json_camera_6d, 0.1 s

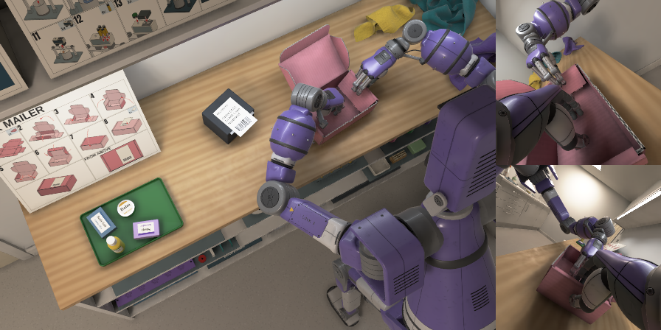R 360 -242 1509, -33 54 78, -75 35 -56, 22, tips 16 29 123, 23 67 125, 7 67 125, -10 43 56. L 253 -159 1511, -1 36 93, -81 54 -22, 38, tips 15 -21 124, 24 -73 125, 7 -73 125, -10 -40 66. Base. Camera 1367, 1 -36 -93
{"right": {"position": [0.360, -0.242, 1.509], "rotation": [0.574, 0.767, -0.288, -0.750, 0.350, -0.562], "gripper": 0.022, "thumb": [0.016, 0.029, 0.123], "index": [0.023, 0.067, 0.125], "middle": [0.007, 0.067, 0.125], "ring": [-0.010, 0.043, 0.056]}, "left": {"position": [0.253, -0.159, 1.511], "rotation": [0.579, 0.762, -0.290, -0.815, 0.536, -0.221], "gripper": 0.038, "thumb": [0.015, -0.021, 0.124], "index": [0.024, -0.073, 0.125], "middle": [0.007, -0.073, 0.125], "ring": [-0.010, -0.040, 0.066]}, "base": [0.000, 0.000, 0.000]}

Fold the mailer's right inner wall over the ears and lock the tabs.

{"right": {"position": [0.359, -0.242, 1.510], "rotation": [0.574, 0.766, -0.290, -0.750, 0.351, -0.560], "gripper": 0.009, "thumb": [0.016, 0.041, 0.121], "index": [0.023, 0.061, 0.124], "middle": [0.006, 0.061, 0.124], "ring": [-0.010, 0.041, 0.063]}, "left": {"position": [0.250, -0.153, 1.522], "rotation": [0.578, 0.761, -0.294, -0.816, 0.523, -0.247], "gripper": 0.039, "thumb": [0.015, -0.020, 0.124], "index": [0.024, -0.074, 0.126], "middle": [0.007, -0.074, 0.125], "ring": [-0.010, -0.040, 0.066]}, "base": [0.000, 0.000, 0.000]}
